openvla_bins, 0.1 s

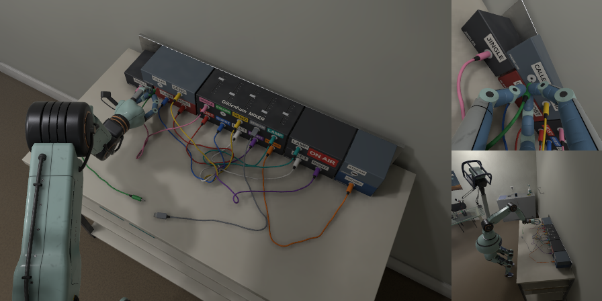R -238 -174 1223, 42 -61 67, 84 -2 -55, 6, tips 0 -10 145, 10 5 145, -9 8 145. Base. Camera 1046, 2 -52 -86

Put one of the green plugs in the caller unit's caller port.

128 127 129 128 128 127 14 128 125 130 131 130 131 125 130 131 128 128 128
